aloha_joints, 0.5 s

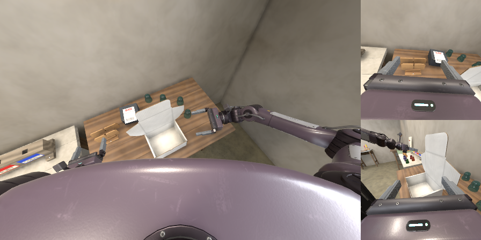R joints 44 58 -81 93 -28 53 -152, 391 -79 218, -14 98 -16, 99 14 1, 110. L joints -67 -6 29 129 -8 8 -151, 276 417 217, 91 28 -32, 33 -94 11, 110. Torso joints 858. Base. Head 0 62. Camera 117 -1 770, 47 0 -88, 0 -100 0
[-1.161, -0.099, 0.514, 2.253, -0.141, 0.143, -2.640, 1.00, 0.774, 1.006, -1.418, 1.617, -0.495, 0.919, -2.659, 1.00, 0.858, 0.000, 0.000, 0.000, 0.002, 1.082]

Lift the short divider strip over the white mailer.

[-1.035, 0.146, 0.632, 2.011, -0.268, 0.318, -2.449, 0.64, 0.669, 0.986, -1.342, 1.562, -0.435, 1.018, -2.525, 0.64, 0.858, 0.000, 0.000, 0.000, 0.003, 1.082]
